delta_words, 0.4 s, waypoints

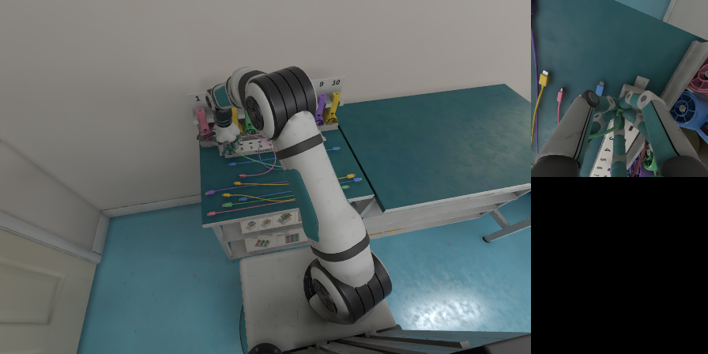R -149 702 615, 0 100 0, 42 0 91, 11, tips 0 -14 143, 13 -6 144, 7 9 143, -9 12 145, -11 -5 142. Base. Head -10 56. Camera 756, 0 83 56, 100 0 0

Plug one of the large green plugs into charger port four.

R right 1 up 2 near 2 tipaway 0 close 11t500504498i491504495m496494497r506492494l505503498 B500500500
